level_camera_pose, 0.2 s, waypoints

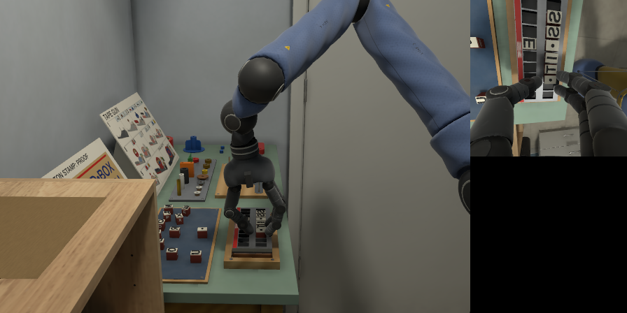R 48 451 935, 16 98 9, 99 -16 -5, 24, tips 0 -24 177, 15 23 178, -15 22 178. Base. Camera 523, 0 29 96, 100 1 0
R512613484516598509599484495024t500500500i500500500m500500500 B500500500

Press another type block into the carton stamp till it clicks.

R514609484517598505598483495025t500499500m500501500
